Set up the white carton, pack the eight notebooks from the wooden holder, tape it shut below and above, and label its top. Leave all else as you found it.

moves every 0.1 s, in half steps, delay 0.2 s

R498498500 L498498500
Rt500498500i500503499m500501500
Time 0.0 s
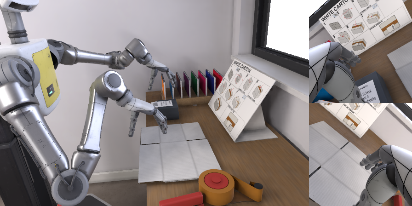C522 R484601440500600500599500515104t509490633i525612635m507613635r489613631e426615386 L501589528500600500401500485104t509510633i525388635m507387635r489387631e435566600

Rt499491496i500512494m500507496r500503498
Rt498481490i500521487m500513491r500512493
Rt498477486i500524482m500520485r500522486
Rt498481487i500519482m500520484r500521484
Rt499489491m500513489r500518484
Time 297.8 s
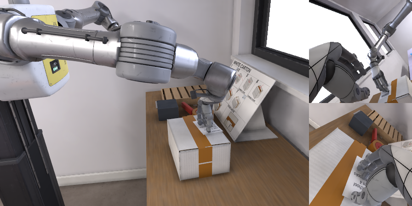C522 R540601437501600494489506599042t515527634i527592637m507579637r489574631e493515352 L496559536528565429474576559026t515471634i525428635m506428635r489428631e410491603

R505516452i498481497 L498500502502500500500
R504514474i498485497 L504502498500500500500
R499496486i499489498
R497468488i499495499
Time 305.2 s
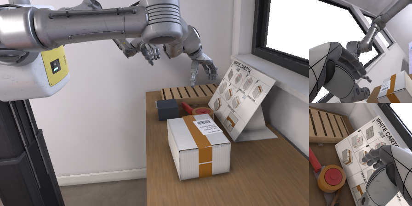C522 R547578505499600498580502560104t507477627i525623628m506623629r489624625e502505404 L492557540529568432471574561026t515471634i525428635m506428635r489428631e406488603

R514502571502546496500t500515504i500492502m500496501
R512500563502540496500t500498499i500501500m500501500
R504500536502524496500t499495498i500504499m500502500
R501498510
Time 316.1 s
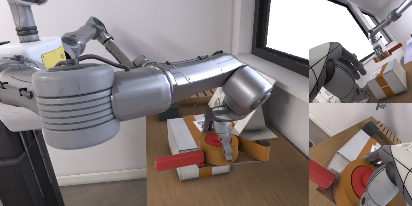C522 R536594388500600501479499598103t509492633i526612634m507611636r490608631e471526322 L492584540529568432471574561026t515471634i525428635m506428635r489428631e407515603

R496580498500500500500t492532502i497480504e513538511
R498580498t491531502e513544513
R498580498t491531502r501491501e511546513
R498568500t491531502e513536515
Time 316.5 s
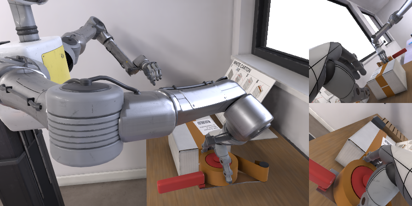C522 R536611387499600500478500598103t509492633i526612634m507611636r490608631e473534324 L492585540529568432471574561026t515471634i525428635m506428635r489428631e407515603

R496552500t491531502
R496536500t491531502
R498528500t491531502
R498520500t491531502
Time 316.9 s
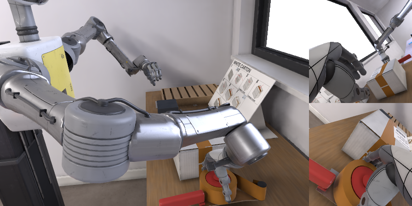C522 R536625387499600500478499598103t509492633i526612634m507610636r490608631e475540325 L492584540529568432471574561026t515471634i525428635m506428635r489428631e407515603

R498508498t491531502
Rt491531502
Rt491531502
Rt491531502
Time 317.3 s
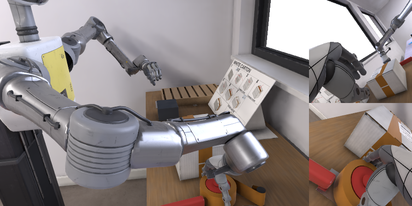C522 R536629387500600501478499598103t509492633i526612634m507611636r490608631e475542326 L492584540529567432471574561026t515471634i525428635m506428635r489428631e407515603

Rt495515502i498490502m500492500r501496501
Rt500501500i500499500m500499500r500500501
Rt500499500i500501500m500501500r500501500
R496496500
Ri500499500m500501500r500501500
R498494498t500501501i500500499
Rt500497500i500504497m500504498r500505499
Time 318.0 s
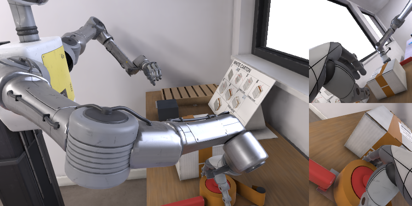C522 R536628387500600500478500598104t509488632i526615633m507613635r489610632e475542326 L492584540529567432471574561026t515471634i525428635m506428635r489428631e407515603

R498494500t499491496i499511493m500508495r500510495
R498488500t499490494i499511493m500509494r500510495
R498478500i499506497m500505497
R500458498t500501499i499501500m500501499
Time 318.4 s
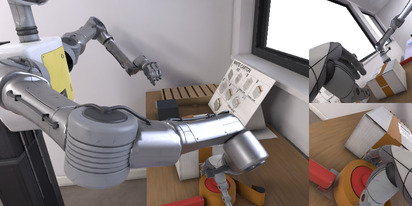C522 R536627387500600500478500598104t507479628i526624627m507620631r489619628e475542326 L492584540529567432471574561026t515471634i525428635m506428635r489428631e407515603

R500432498t501504501i499498502m500499501r499501500e498462494
R498412500i500497502e496454492
R498404500i500497502e496454492
R496408498t500501500i500497502e490456493
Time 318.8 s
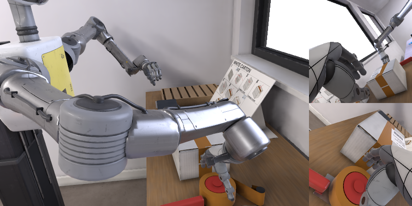C522 R536614387500600500478500598104t508481628i525624628m507621630r489622627e473534324 L492584540529567432471574561026t515471634i525428635m506428635r489428631e407515603

R492410497e487458491
R483414491500506500500e479456483
R469418484500514500500i500499501e464454472
R454426477500524502500e445454461
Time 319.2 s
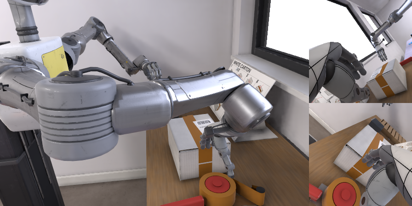C522 R534595387500600500480500598104t508482628i525621629m507621631r488622627e470524320 L492584540529567432471574561026t515471634i525428635m506428635r489428631e407515603

R440430472500530502500e427450454
R430434466502534502500
R426436465502536500500
R440452472500530500500
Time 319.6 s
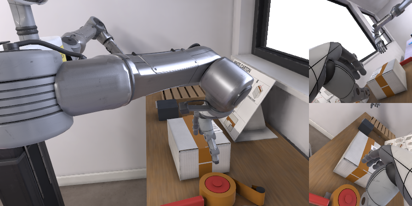C522 R523581381500600500501500600104t508482628i525621630m507621631r488622627e454513310 L492584540529567432471574561026t515471634i525428635m506428635r489428631e407515603

R469476488
hold
R502502500502500502500
hold
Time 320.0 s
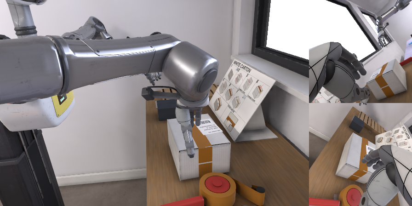C522 R515574378500600500514500599104t508482628i525621630m507621631r488622627e443509306 L491584540529567432471574561026t515471634i525428635m506428635r489428631e407515603

hold
Lt499504500i500496500m500496500r500496500
Lt499507500i500493500m500492500r500492500
Lt498510500i500490500m500490500r500490500
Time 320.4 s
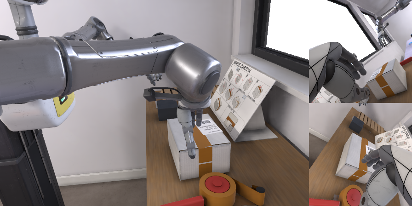C522 R515575378500600501514499599104t508482628i525621630m507621631r488622627e442509306 L492584540529567432471574561028t515471634i525427635m506427635r489427631e407515603

Lt498510500i500489500m500489500r500490500
Lt498511500i500489500m500489500r500490500
Lt498511500i500489500m500489500r500489500
hold
